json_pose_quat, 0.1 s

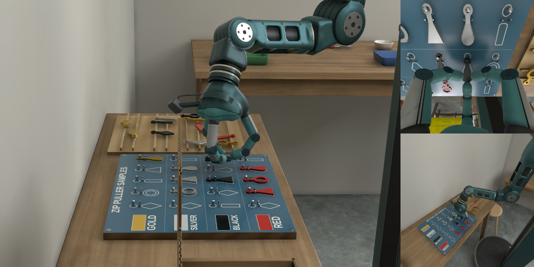R 358 202 834, -9 0 -100, -49 -87 5, 17, tips 0 -17 137, 14 8 137, -14 8 137. Base. Camera 461 1393 1302, -4 -94 -33, -100 4 2
{"arm": {"position": [0.358, 0.202, 0.834], "rotation": [0.013, 0.965, -0.257, -0.044], "gripper": 0.017, "thumb": [0.000, -0.017, 0.137], "index": [0.014, 0.008, 0.137], "middle": [-0.014, 0.008, 0.137]}, "base": [0.000, 0.000, 0.000]}

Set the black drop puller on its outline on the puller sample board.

{"arm": {"position": [0.358, 0.201, 0.830], "rotation": [0.013, 0.965, -0.256, -0.044], "gripper": 0.002, "thumb": [0.000, -0.014, 0.136], "index": [0.012, 0.005, 0.134], "middle": [-0.012, 0.007, 0.136]}}
